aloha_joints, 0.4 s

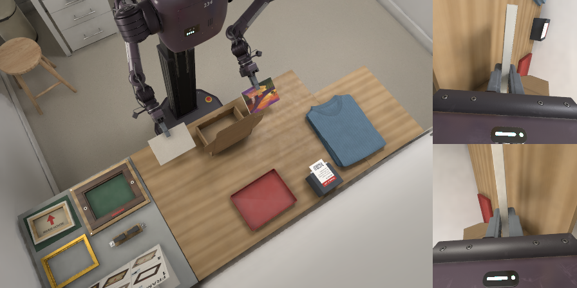R joints -59 -11 17 115 -20 3 -93, 274 -264 126, 85 0 -52, -52 0 -85, 11. L joints -17 57 -76 111 67 -17 -52, 281 238 125, 85 0 -53, 53 -1 85, 11. Torso joints 880. Base. Camera 853 -415 1479, -29 22 -93, 53 85 4
[-0.290, 0.997, -1.330, 1.943, 1.178, -0.300, -0.911, 0.10, -1.022, -0.197, 0.291, 2.012, -0.354, 0.049, -1.629, 0.10, 0.880, 0.000, 0.000, 0.000]

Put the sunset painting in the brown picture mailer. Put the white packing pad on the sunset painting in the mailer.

[-0.223, 0.838, -1.316, 2.045, 1.195, -0.455, -1.153, 0.00, -1.026, -0.185, 0.186, 2.130, -0.252, -0.097, -1.635, 0.00, 0.880, 0.000, 0.000, 0.000]
